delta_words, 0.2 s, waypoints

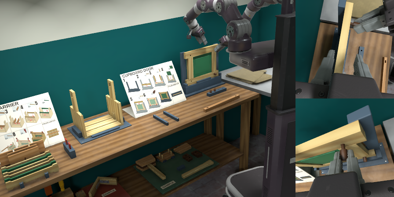R 464 542 2136, -58 66 47, 79 33 51, 14. L 356 469 2106, 45 84 30, 54 1 -84, 42. Base. Camera 832, -4 38 92, 100 9 0

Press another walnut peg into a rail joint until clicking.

R left 3 away 7 cw 1 close 14 L right 0 ccw 1 tipright 1 B500500500
